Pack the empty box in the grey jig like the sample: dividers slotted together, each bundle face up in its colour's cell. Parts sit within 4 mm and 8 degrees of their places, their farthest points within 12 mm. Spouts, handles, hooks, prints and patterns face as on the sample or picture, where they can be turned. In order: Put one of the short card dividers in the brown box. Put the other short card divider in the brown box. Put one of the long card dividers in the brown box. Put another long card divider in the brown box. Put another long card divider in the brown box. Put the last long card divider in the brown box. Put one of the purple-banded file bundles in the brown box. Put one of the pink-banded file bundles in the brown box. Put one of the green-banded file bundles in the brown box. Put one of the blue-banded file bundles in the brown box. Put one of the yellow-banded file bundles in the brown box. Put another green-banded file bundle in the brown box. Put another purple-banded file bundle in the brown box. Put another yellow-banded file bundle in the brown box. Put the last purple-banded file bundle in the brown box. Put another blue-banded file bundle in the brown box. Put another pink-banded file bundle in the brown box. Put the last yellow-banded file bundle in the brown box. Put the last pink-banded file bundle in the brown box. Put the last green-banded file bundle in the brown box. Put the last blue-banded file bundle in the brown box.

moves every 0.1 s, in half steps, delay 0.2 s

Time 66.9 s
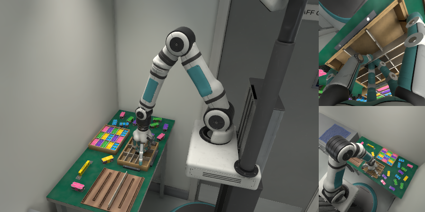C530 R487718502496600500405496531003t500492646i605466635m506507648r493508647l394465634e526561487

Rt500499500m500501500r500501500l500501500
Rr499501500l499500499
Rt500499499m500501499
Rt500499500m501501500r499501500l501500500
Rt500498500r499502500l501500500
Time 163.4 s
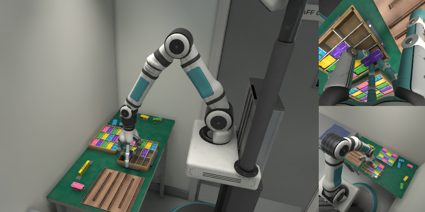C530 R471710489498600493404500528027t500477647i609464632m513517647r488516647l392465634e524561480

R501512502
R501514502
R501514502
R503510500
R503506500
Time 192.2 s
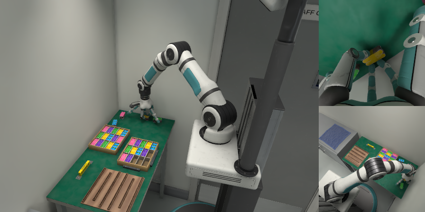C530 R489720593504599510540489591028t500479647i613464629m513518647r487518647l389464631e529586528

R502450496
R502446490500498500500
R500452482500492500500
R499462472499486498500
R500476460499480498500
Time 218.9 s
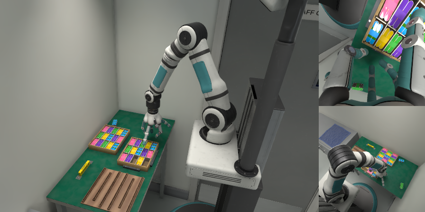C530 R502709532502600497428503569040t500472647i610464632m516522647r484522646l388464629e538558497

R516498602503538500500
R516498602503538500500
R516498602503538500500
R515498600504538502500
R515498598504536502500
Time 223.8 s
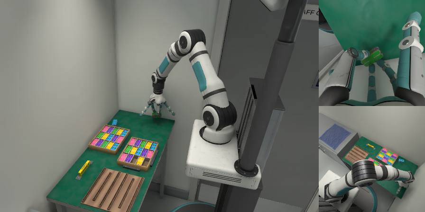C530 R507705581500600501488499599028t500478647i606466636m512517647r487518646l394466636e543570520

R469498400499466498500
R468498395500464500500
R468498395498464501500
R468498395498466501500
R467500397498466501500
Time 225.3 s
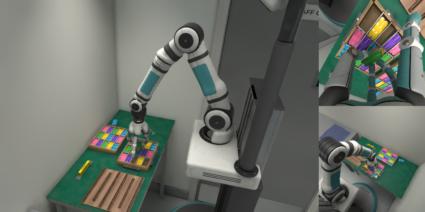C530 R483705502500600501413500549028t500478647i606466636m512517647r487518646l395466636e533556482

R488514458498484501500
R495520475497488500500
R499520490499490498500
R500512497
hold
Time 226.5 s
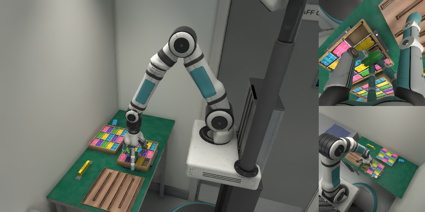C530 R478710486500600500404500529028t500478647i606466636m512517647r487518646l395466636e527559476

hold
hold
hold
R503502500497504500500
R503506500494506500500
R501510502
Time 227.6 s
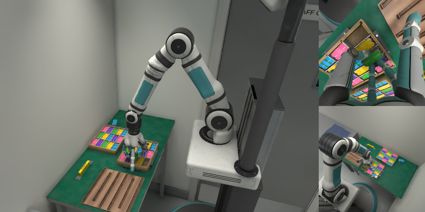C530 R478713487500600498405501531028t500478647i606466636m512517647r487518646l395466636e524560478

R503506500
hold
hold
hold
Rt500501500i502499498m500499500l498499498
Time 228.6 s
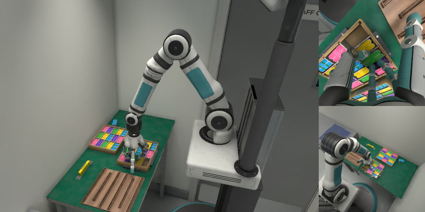C530 R478716487500600498405501531029t500478647i605466636m512518648r487519646l395466636e522562478

Rt500497500m501502500r499502500
Ri502499498m502503500r499501500l498499498
Ri505498496m502502499l495498496
Ri505498495m501501499l494498495
R501492502i505498496
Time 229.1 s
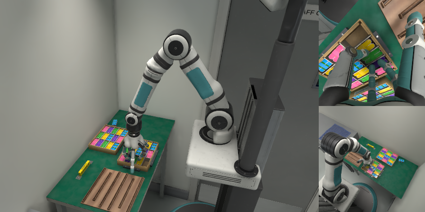C530 R478716487500600498405501531035t500475647i607466635m514520647r485521646l394465635e522562478

R501478504l498499498
R496470514t500497500i502499498m502503500r498502500
R491470526498500501500t500496500m503503500r497503500l499500499
R482476544r498503500
R475486561
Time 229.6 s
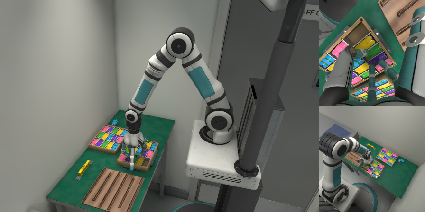C530 R477712488500600498405500531038t500473647i612463630m516522647r484522646l388463630e525560478

R467496578498500501500l498499498
R460498592500500503500
R458498602500500503500
R458498602500500503500l499500499
R458498602500500503500
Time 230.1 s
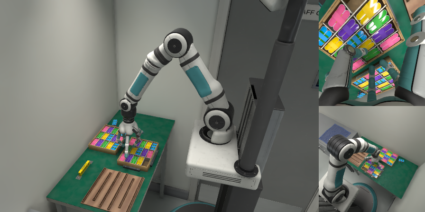C530 R468709508498600496405500531043t500471647i612463629m518524647r483524647l388463630e524563486

R457498603
R457498603500500503500
R457498600501498504500
R457498600501498504500
R457498600
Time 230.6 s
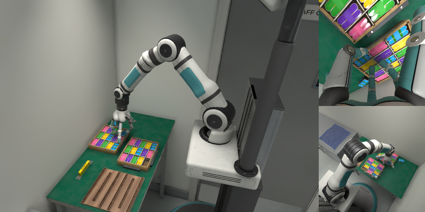C530 R455709536496600495405498531043t500471647i612463629m518524647r483524647l389464631e518572500

R458500599500500503500
R460500595
R465500582500500503500
R472502566
R479510549
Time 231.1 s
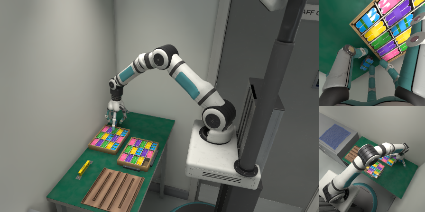C530 R444709560495600494405497530043t500471647i612463629m518524647r483524647l389464631e513587513

R486520533503500503500
R491526521
R498526510
R500520503
hold
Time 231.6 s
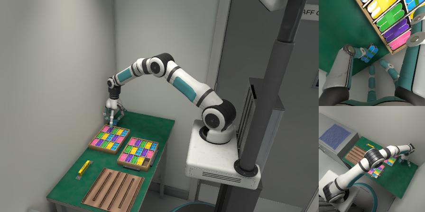C530 R438714573493600494405495530043t500471647i612463629m518524647r483524647l389464631e510599520

hold
R502498499498500501500
R502498499
R502498499500500500500
hold
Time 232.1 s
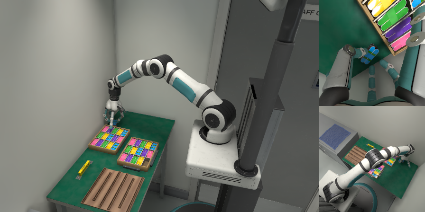C530 R438716573493600494405495530043t500471647i612463629m518524647r483524647l389464631e510601520

hold
R502506499
R503514500
R503516500
R503512500
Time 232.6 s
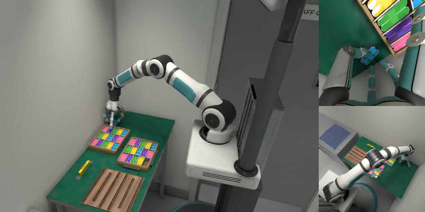C530 R438718573493600494405495530043t500471647i612463629m518524647r483524647l389464631e509602520

R502506499
hold
hold
Rt500502500m499499500r501499500
Rt500506500m497496500r503496500
hold
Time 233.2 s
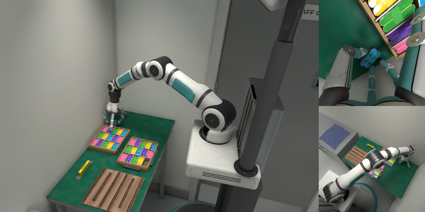C530 R438720573493600494405495530043t500471647i612463629m518524647r483524647l389464631e509604521

Rt500506500m497496500r503496500
Rt500506500m497496500r503496500
Rt500501500m497496500r501498500
Rm497496500r500500499
Rt500499499m496496500
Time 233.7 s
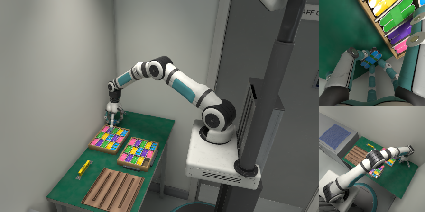C530 R438720573493600494405495530031t500478648i612463629m514518647r486520647l389464631e509604521

Rm496496499
Rt500502499m499499499r500499500
R502496499t500504499i498501502m500499499l500500499
R502482499i497501503l501500500
R502464499i496501503m500498499
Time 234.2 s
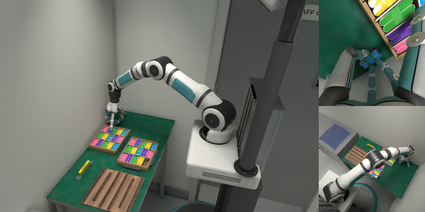C530 R438720573493600494405495530029t500477647i612463629m510515647r486520646l389464631e509604521

R503448497t500502499i497501503r501499499l499500499
R506444492
R510452484
R515464474i501500499r500499500
R521476463
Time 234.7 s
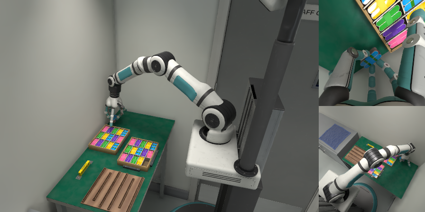C530 R439709572493600494405495530028t500478647i609464633m511516647r486520646l393466635e511597519

R529484454
R541492434
R549496416500498500500
R554498406
R557498404
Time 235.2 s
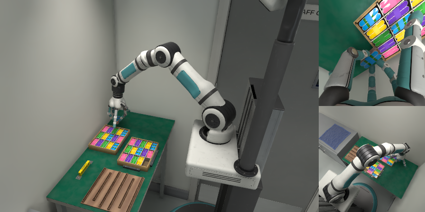C530 R445705562493600494405495530028t500478647i607465634m511516647r486520646l393466635e515584513

R557498404
R558498405
R558498405
R557498404
R557498404
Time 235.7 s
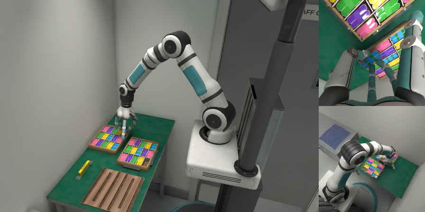C530 R462705533492600495404494529028t500478647i607465634m511516647r486520646l393466635e523568500

R557500407
R557500407
R556498405
R557498407
R557498409
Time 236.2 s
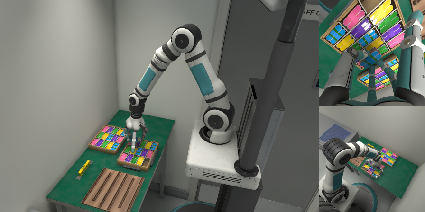C530 R478705508493600495404494529028t500478647i607465634m511516647r486520646l393466635e532558488

R550500417
R541502431
R532508449
R526516462
R516522479
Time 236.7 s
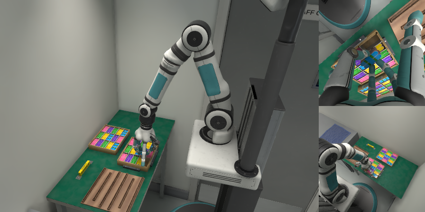C530 R490706487493600495404494529028t500478647i607465634m511516647r486520646l393466635e539553477

R508522491
R504514499
hold
R501498502500498500500
hold
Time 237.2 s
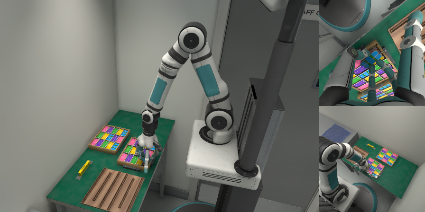C530 R493711481493600494404495529028t500478647i607465634m511516647r486520646l393466635e536554476

hold
R500500500500516500500
R497500500499528498500
R499502498499520498500
R501504502
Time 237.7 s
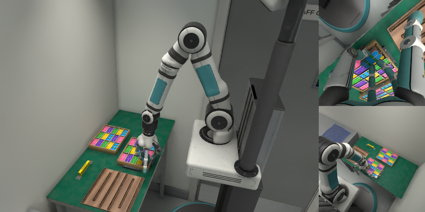C530 R493711481493600495406495533028t500478647i607465634m511516647r486520646l393466635e535554476

R501506502
R501508502
R501510502
R501512502
R501510502
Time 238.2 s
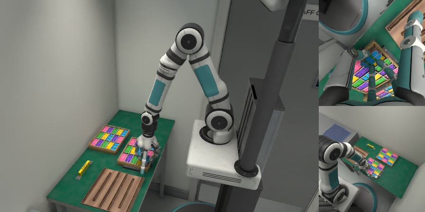C530 R493713481493600495409496541028t500478647i607465634m511516647r486520646l393466635e533555476

R501508502
hold
hold
Rt500501500i502499498l497499498
R501502502i501500499m500499500l499500499
R501502502501500502500t500499500i501500500m500501500r500501500l501500500
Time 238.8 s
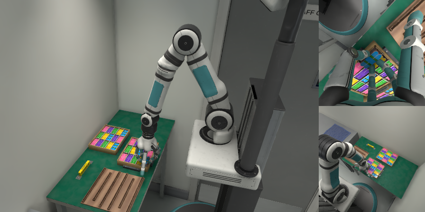C530 R493715481493600495409496541028t500478646i607465634m511516647r486520646l393466635e531557477

Rm501501500r499501500l501500501
Rt500498500r499501500l503501502
R501502502i500499500m501501500r499501500
Rt500497501i498500502m502501500r499501500l501500501
Rt500496501i499500501m501501500r499501500l500500501
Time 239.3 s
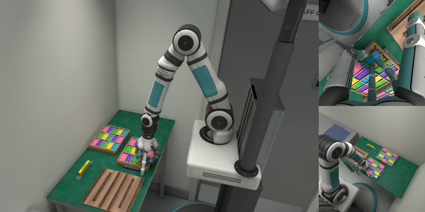C530 R493715481493600495409496541030t500478646i607466634m511517647r486521647l394466635e531557477

R501498502i501500500m501501500r499501500
R501486502500500500500t500491502i502500498m503504500r497504500l497499498
R503466500502500499500t500487501i504499497m506508500r495506500l494498495
R502438499503500495500t500489500m508510500r493508500l494498495
R503416497505500493500t500491500m508510500r493509500l496499496
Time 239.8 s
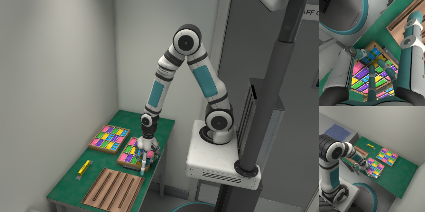C530 R493714481493600495409496541036t500473646i606465635m513519647r484523647l395466636e532556476

R503414497505500493500t500492500i504499497m508510500r493509500l497499497
R503426497503500495500t500492500i504499496m507509500r494508500l497499497
R502448499503500495500i504499496
R502468499i503499497r499502500
R502484499l496499496
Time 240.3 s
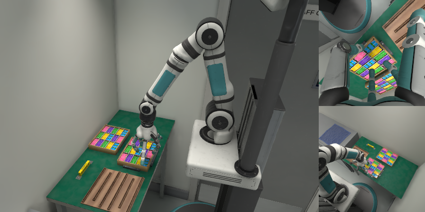C530 R493695481498600499409498541070t500457647i610464632m525534647r474535647l391465632e552548471

Rr501499500
hold
Rr500499500
hold
hold
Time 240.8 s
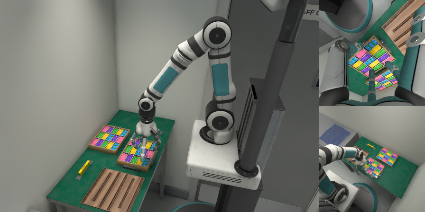C530 R493690480499600500409499541076t500455647i613464629m527537647r473537647l389464631e556547470

hold
hold
hold
hold
hold
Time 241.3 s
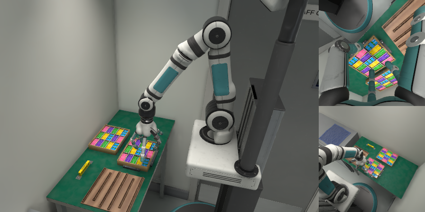C530 R493690480500600500409500541075t500455647i613464629m527537647r473537647l389464631e555547470

done
